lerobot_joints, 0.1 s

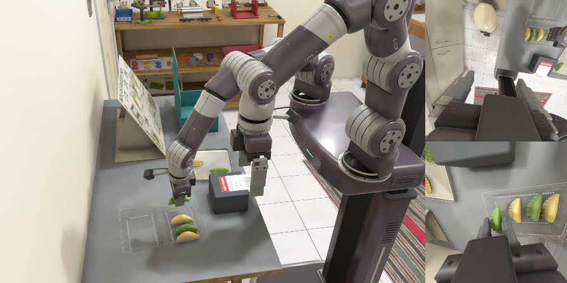R joints -27 66 13 63 -22 47 -143, 517 -22 66, 4 -29 -96, -12 95 -29, 26. L joints 11 1 15 109 0 54 -11, 376 249 353, 0 0 -100, 0 -100 0, 94. Torso joints 782. Base. Camera 579 893 888, -15 -82 -56, -99 17 1
{"right_j1.pos": -27.3, "right_j2.pos": 65.6, "right_j3.pos": 12.7, "right_j4.pos": 62.8, "right_j5.pos": -22.1, "right_j6.pos": 47.0, "right_j7.pos": -143.4, "right_grip.pos": 28, "left_j1.pos": 10.8, "left_j2.pos": 0.7, "left_j3.pos": 15.5, "left_j4.pos": 109.4, "left_j5.pos": 0.0, "left_j6.pos": 54.4, "left_j7.pos": -10.8, "left_grip.pos": 100, "t1.pos": 782.4, "forward.pos": 0.0, "left.pos": 0.0, "turn_left.pos": 0.0}

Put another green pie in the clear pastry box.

{"right_j1.pos": -28.0, "right_j2.pos": 67.0, "right_j3.pos": 12.7, "right_j4.pos": 61.7, "right_j5.pos": -24.5, "right_j6.pos": 47.9, "right_j7.pos": -140.0, "right_grip.pos": 27, "left_j1.pos": 10.8, "left_j2.pos": 0.7, "left_j3.pos": 15.5, "left_j4.pos": 109.4, "left_j5.pos": 0.0, "left_j6.pos": 54.4, "left_j7.pos": -10.8, "left_grip.pos": 100, "t1.pos": 782.3, "forward.pos": 0.0, "left.pos": -0.1, "turn_left.pos": 0.0}
